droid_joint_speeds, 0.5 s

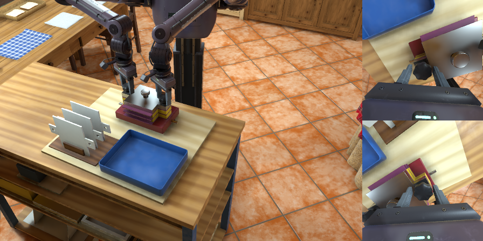R joints 116 54 -120 125 -74 7 24, 391 -216 148, 0 1 -100, -71 -70 0, 54. L joints 123 -6 -130 93 -45 31 -36, 454 -49 149, 0 1 -100, -71 -70 0, 54. Torso joints 783. Base. Camera 1584 166 1052, -74 -10 -67, -11 99 -2

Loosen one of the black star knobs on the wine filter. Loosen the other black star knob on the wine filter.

[0.00, -0.01, 0.00, 0.00, -0.01, 0.00, 2.09, 0.51, 0.00, 0.00, 0.00, 0.00, 0.00, 0.01, -2.09, 0.51, 0.000, 0.000, 0.000, 0.000]
